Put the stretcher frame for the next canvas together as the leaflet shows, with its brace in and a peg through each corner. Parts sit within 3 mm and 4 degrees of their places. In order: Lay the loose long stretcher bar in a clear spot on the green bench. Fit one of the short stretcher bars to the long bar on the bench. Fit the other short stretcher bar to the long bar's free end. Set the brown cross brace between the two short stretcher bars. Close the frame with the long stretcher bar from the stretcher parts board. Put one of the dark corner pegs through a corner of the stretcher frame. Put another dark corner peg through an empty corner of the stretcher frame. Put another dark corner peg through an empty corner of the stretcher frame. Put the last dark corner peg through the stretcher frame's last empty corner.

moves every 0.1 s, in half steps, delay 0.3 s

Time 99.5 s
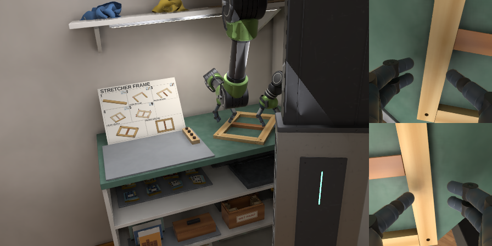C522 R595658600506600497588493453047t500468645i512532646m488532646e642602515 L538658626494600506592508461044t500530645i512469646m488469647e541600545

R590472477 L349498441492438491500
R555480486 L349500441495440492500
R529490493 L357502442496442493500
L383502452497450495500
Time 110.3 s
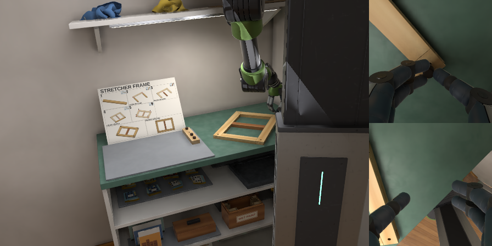C522 R619650594506600497588493453055t500464645i512536647m488536647e650605504 L614659646500600500596500528005t500512645i512490646m488489646e566591561

L501514497
L501512497
hold
hold
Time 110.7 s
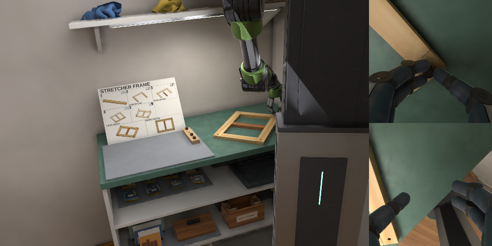C522 R619650594506600497588493453055t500464645i512536647m488536647e650605504 L614661646500600500596500528005t500512645i512490646m488489646e566590561

hold
hold
hold
hold
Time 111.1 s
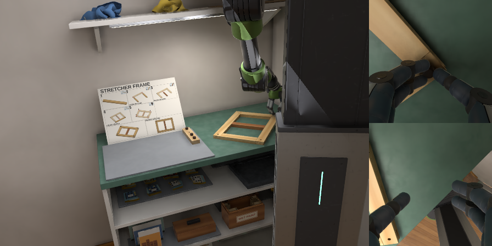C522 R619650594506600497588493453055t500464645i512536647m488536647e650605504 L614663646500600500596500528005t500512645i512490646m488489646e566590561

hold
L499498496
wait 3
Li500502499
L501496497t500498499i500501500m500502499
L501494497t500501500i500499500m500499500
L499492498t500502500i500498500m500498500
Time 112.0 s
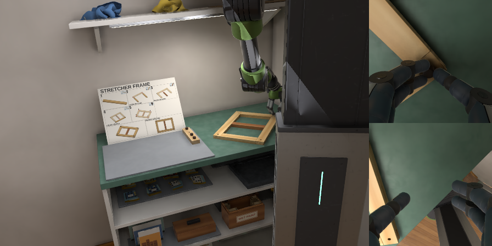C522 R619650594506600497588493453055t500464645i512536647m488536647e650605504 L614663645500600500596500528005t500512645i512490646m488489646e566590561

L499492498t500503500i500497500m500497500
L499488498t500504500i500496500m500496500
L499476498t500508500i500491500m500492500
L496464498
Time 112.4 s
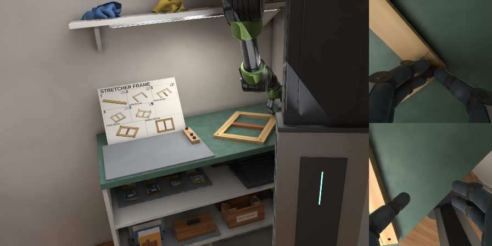C522 R619650594506600497588493453055t500464645i512536647m488536647e650605504 L614663645500600500596500528008t500513645i512489646m488488646e566590561

L480462494i500494500
L454468487i500497500
L411476477
L369484468m500499500
